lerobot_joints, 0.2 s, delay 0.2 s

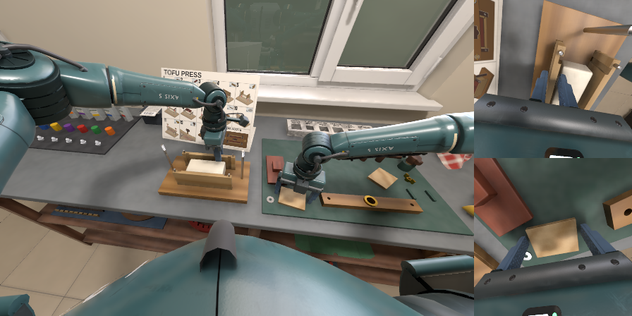R joints 100 52 -122 122 -98 66 94, 368 -213 22, 0 1 -100, -41 -91 -1, 95. L joints 104 11 -117 79 -71 70 -39, 502 24 91, 0 -1 -100, -98 19 0, 20. Torso joints 353. Base. Camera 109 -6 481, 69 -6 -72, -8 -100 0
{"right_j1.pos": 99.8, "right_j2.pos": 52.2, "right_j3.pos": -121.7, "right_j4.pos": 121.7, "right_j5.pos": -97.7, "right_j6.pos": 66.3, "right_j7.pos": 93.9, "right_grip.pos": 87, "left_j1.pos": 104.1, "left_j2.pos": 10.5, "left_j3.pos": -116.5, "left_j4.pos": 79.0, "left_j5.pos": -70.5, "left_j6.pos": 69.5, "left_j7.pos": -39.2, "left_grip.pos": 18, "t1.pos": 352.7, "forward.pos": 0.0, "left.pos": 0.0, "turn_left.pos": 0.0}

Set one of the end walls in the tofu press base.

{"right_j1.pos": 99.5, "right_j2.pos": 52.2, "right_j3.pos": -121.8, "right_j4.pos": 122.0, "right_j5.pos": -98.7, "right_j6.pos": 66.0, "right_j7.pos": 94.5, "right_grip.pos": 50, "left_j1.pos": 104.1, "left_j2.pos": 10.5, "left_j3.pos": -116.5, "left_j4.pos": 79.0, "left_j5.pos": -70.5, "left_j6.pos": 69.5, "left_j7.pos": -39.2, "left_grip.pos": 18, "t1.pos": 352.7, "forward.pos": 0.0, "left.pos": 0.0, "turn_left.pos": 0.0}
